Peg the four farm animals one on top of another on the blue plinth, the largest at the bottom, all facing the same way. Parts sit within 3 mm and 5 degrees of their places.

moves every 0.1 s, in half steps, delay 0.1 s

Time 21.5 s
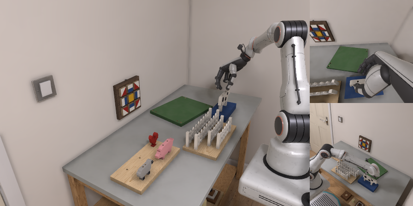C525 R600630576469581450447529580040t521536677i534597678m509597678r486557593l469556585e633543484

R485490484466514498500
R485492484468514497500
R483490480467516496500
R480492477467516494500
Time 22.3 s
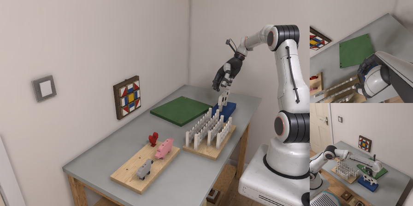C525 R590626565458553426472570565040t521536677i534597678m509597678r486557593l469556585e629547489

R470494463471516486500
R467494462472516486500
R464494459474516483500
R463494455473516481500
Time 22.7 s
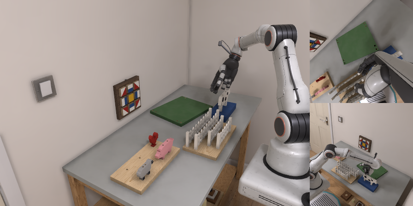C525 R583625558454543422488584553040t521536677i534597678m509597678r486557593l469556585e626546488

R462496451475516481500
R459498448474518479500
R456496447476516478500
R454498445478516477500
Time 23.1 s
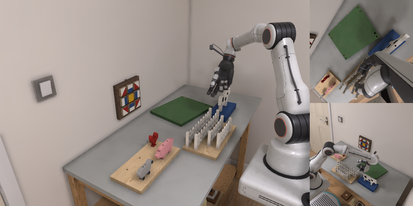C525 R574624547449536421508593537040t521536677i534597678m509597678r486557593l469556585e622543483

R451498442478518477500
R452500440480518475500
R451500438482516474500
R449502436482516474500
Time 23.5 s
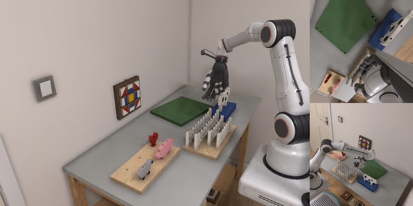C525 R563624534444534424530593519040t521536677i534597678m509597678r486557593l469556585e617540477

R446502435483516474500
R444504434483516474500
R443504432485518471500
R446506433487518471500
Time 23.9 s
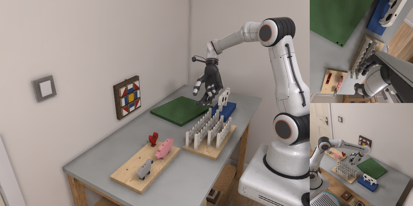C525 R551625520441537428551586502040t521536677i534597678m509597678r486557593l469556585e613538472

R443508432487518471500
R443510432489516470500
R443510432489516470500
R446510433491518471500
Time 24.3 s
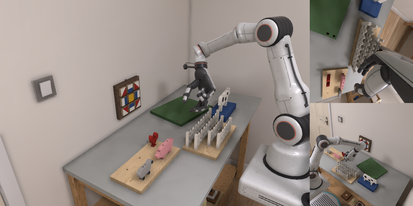C525 R538628506441545433569571487040t521536677i534597678m509597678r486557593l469556585e607537467

R446512435493518471500
R447514437492518469500
R448516441492518469500
R448516441494516468500
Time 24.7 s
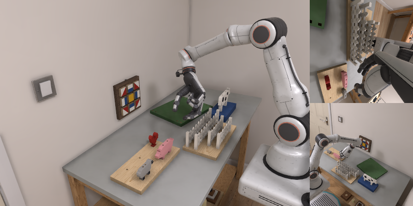C525 R526632492444556439581551473040t521536677i534597678m509597678r486557593l469556585e601538465

R454516445497516470500
R457518449497518470500
R460520452499518469500
R464522457499518471500
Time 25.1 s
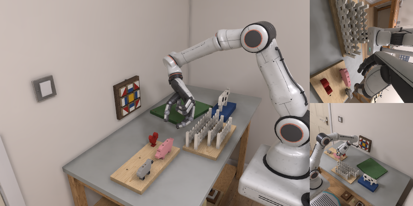C525 R516637481452569445587530461040t521536677i534597678m509597678r486557593l469556585e592542464

R467524462499518469500
R472524469501516470500
R478524476502514472500
R484524482503514476500
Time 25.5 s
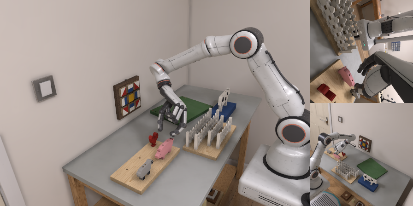C525 R510643474464579451587509451040t521536677i534597678m509597678r486557593l469556585e583547465

R490524488500512481500
R496518493501508489500
R499512498501504496500
R502504499
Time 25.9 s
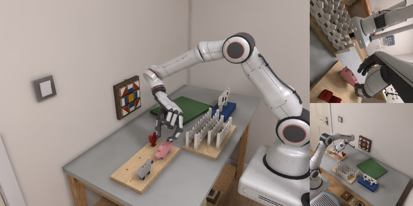C525 R508648472470584454584500445040t521536677i534597678m509597678r486557593l469556585e578550466

R503502501
hold
hold
R502498499
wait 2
R504498501
hold
